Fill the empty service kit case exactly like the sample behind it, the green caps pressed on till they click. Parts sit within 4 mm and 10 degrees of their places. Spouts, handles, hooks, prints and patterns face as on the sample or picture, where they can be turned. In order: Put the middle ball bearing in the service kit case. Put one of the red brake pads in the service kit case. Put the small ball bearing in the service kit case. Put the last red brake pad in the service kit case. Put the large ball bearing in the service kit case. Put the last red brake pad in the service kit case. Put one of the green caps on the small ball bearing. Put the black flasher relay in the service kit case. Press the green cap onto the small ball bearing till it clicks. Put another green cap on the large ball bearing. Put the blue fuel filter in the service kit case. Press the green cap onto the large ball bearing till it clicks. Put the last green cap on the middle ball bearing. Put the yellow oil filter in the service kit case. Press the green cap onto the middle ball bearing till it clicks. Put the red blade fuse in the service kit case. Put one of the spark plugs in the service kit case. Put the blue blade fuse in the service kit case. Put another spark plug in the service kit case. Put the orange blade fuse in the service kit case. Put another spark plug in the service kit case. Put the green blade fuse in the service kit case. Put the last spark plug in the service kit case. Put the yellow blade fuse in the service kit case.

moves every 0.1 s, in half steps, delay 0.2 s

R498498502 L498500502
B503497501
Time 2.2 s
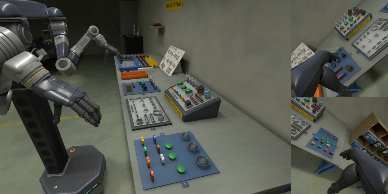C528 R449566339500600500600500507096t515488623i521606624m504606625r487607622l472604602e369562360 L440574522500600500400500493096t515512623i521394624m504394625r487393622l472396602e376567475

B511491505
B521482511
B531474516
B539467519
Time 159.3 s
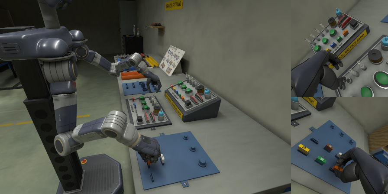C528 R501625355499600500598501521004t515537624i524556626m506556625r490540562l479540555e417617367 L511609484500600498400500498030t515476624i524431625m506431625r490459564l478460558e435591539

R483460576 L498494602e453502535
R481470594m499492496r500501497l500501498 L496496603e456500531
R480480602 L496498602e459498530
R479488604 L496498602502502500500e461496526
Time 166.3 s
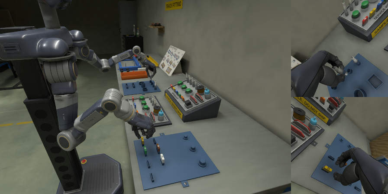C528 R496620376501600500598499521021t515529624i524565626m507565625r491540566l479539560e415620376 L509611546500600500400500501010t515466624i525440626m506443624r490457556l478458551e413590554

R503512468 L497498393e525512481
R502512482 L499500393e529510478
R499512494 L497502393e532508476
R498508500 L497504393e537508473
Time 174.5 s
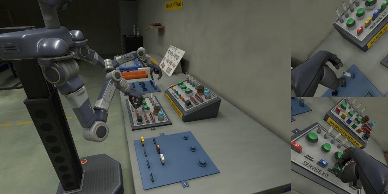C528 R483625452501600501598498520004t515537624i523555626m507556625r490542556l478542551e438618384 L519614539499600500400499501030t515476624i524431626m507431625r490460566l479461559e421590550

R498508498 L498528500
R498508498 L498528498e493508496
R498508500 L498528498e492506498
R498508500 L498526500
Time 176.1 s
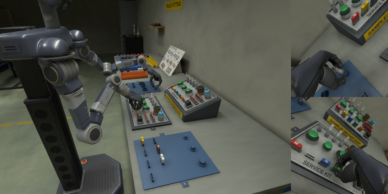C528 R483629453503600502598497520004t515536624i524555626m507556625r490543556l478542551e432619383 L519628540499600500400499501028t515475624i524432626m507432625r490460566l479461559e418595547

Rt500497500i500503500m500503500 Lt500496500i500506499m500505500
Rt500496500i500504500m500504500 Lt500496500i500506500m500505500
Rt500494500i500508500m500506500r500498503l500499504 Lt500501500i500499500m500505500
R498490498t500496500r500499503l500499503 Li500499500m500505500
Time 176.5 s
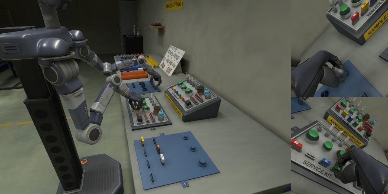C528 R483629453503600502598497520009t515534624i523557626m507558625r490543556l478542551e432619383 L519628540499600500400499501016t515470624i524440625m507438625r490460566l479461559e418595547

R498478498t500498500i500504500r500498506l501498506 Lm500505500
R500468492r500500504l501499503 L498500498m500505500
R500464482m499501500r500500502l500500503 Lt501494499i499503499m499501499
R502468464r500500502l500500502e505496489 Lt501490498i499505499m499502498r500500498l500500498
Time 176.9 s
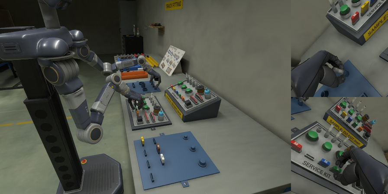C528 R483626453503600502598497520021t515529624i524565626m507564625r490541561l478540556e436618383 L519628540500600500400500501014t515471625i524439626m507444626r490460566l479461559e418595547

R506476444r500500502e480502481 Lr500500497l501500497
R509486432r500500502 Lt501491497i499505498m500504498
R509492430500500502500r500500502l501500501 Lt501490497i499506498r500500497l501499497
R509494432 Lt501490497i499507498m500505498r500500497
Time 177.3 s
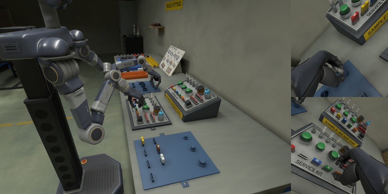C528 R485620444503600502598497520021t515529624i524565626m506565625r490541564l478539558e431619381 L519628539499600500400499501011t515468624i524440626m506445625r490460563l479461557e418595547

R509494430 L498496500m500504498l500500498
R509496430r500499501 L498484500r500500497l500500498
R509498430 L498468498l500500498
R509500430498498500500 L498460498
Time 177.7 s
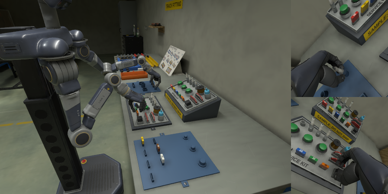C528 R487619429502600502598498520021t515529624i524565626m506565625r490541565l479539559e416621385 L519628539499600500400499501010t515468624i524441626m506445624r490460560l479460554e418595547

R507502430498498502500 L497462493r499499498l500499498
R509500430 L491464476t501489496
R510500428 L486466454t501487496i498507497m499504498
R508502428 L479474428t501485496i498508497m499505498r500499499l500499499e503504495
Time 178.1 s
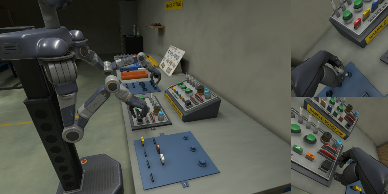C528 R489619414501600501598499521021t515529624i524565626m506565625r490540566l479539559e410622392 L519620539500600500400500501010t515468624i524441626m506445624r490459557l479459552e419592549

R507504430498500502500 L475484408t502485495i498509496m500506497e505510489
R509504432 L473492402t502485495r500498499e508514483
R511506433 L473496402i499510496e511516480
R507506440 L473502402e513516476
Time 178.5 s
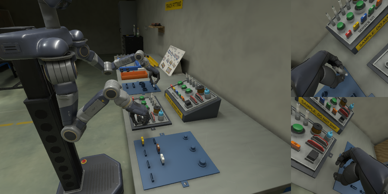C528 R492619399500600501598500521021t515529624i524565626m506565625r490540566l479539559e412622390 L514615522500600500400500501009t514467624i523440625m506445624r490458556l478458551e420595546

R505508448500498500500 L474504406e516514475
R505510460 L477510419e513514476
R502512472 L481514436e508514481
R501514486 L488518461t502487496i498508497m499505498e501512486
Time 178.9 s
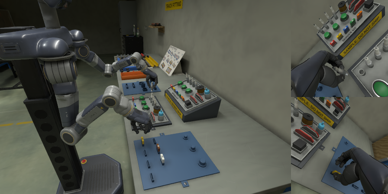C528 R494621386500600501598500522021t515529624i524565626m506565625r490540566l479539559e413621387 L509616502500600500400500501009t514467624i525441625m507445624r490457556l478458551e423598541

R499512494 L494518482t501490497i498507498m499504499e495510493
R498506500 L497512495
hold
Lt502490497
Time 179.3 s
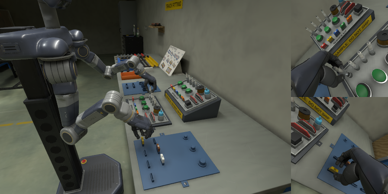C528 R494624383500600501598500522021t515529624i524565626m506565625r490540566l479539559e412622389 L507620494499600500400499501009t514467624i524440625m506445625r490457556l478458551e423600539

hold
hold
hold
L498498502
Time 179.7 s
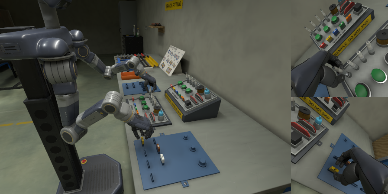C528 R494624383500600500598500522021t515529624i524565626m506565625r490540566l479539559e412622389 L507620494499600500400499501010t515467624i524440625m506445625r490457556l478458551e423600539

R498498502 L497498503
hold
hold
R498500500 L498500500
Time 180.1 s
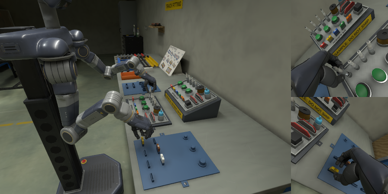C528 R494624384500600500598500522021t515529624i524565626m506565625r490540566l479539559e412622389 L507620495499600500400499501010t515467624i524440625m506445625r490457556l478458551e423600539

hold
R498502500 L500502500498500498500
R500508500 L500506500497498493500
R502512502 L498512502
R500514502 L498520502500498498500
R498514500 L500524500
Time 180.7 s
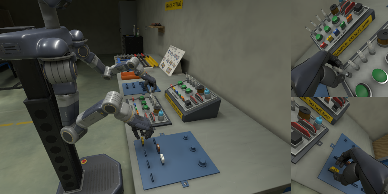C528 R495625384500600500598500522021t515529624i524565626m506565625r490540566l479539559e412622391 L507622495502600499400502500010t515467624i524440625m506445625r490457556l478458551e421602538

R498514498 L500522500
R498512500 L498516500
R498508500 L498510500
R498504500 L498506500
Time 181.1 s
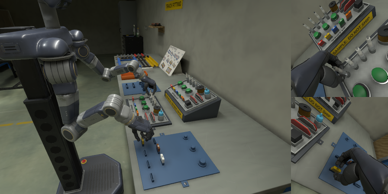C528 R495629384500600501598500522021t515529624i524565626m506565625r490540566l479539559e411622395 L507626495502600499400502499010t515467624i524441625m506445625r490457556l478458551e419604537

hold
hold
hold
R498502500t500505500i500494500m500495500 L498502500t500495499i499504499m500501500
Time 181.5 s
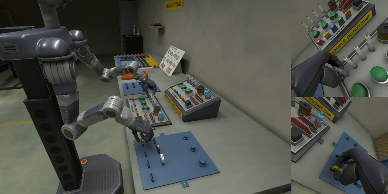C528 R495629384500600500598500522021t515529624i524565626m506565625r490540566l479539559e410622396 L507628495502600499400502499010t515468624i524441625m506445625r490457556l478458551e418604536

Lt500499500i500500501m500501500
Rt500505500i500494500m500495500 L498502500t500501500i500498500m500498500
R498500500t500505500i500494500m500495500 Lt500503500i500497500m500497500
Rt500504500i500494500m500495500 Lt500504500i500496500m500496500
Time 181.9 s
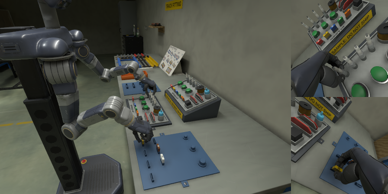C528 R495630384500600500598500522011t515533624i524559626m506560625r490540566l479539559e410621396 L507628495502600499400502499012t514469624i524440626m506445625r490457556l478458551e418604536

Rt500505500i500493500m500495500 L498498500t501507500i500494500m500489500r500501502l500501501
Rt500502499i500497499m500499499 L498488500t501504500m500490500r500503503l501503503
Rt501509497i499495497m500497498r500500499l500500499 L498476500t501501500r500502506l500501504
Rt502515495i497492496m500494497r500500497l500500497 L498464500t500499500r500501504l500501503
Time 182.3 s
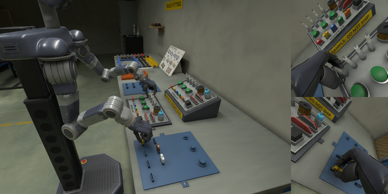C528 R495630384500600500598500522006t515535625i525555627m506557626r490540566l479539559e410621396 L507627495502600499400502499026t515475624i524434626m506435625r490459558l478459552e418604536

R498498500t502519493i497490495m500493496 L498456500i500499500l500499504e521480515
R498484500r500500497 L498444500r500500502l501501504e527472516
R498468502i498489496m499492497r500500497l501501498 L496436501r500500502l501501504e530470515
R495458511m499492497l501501498 L492432507500498500500r500500502e528470514
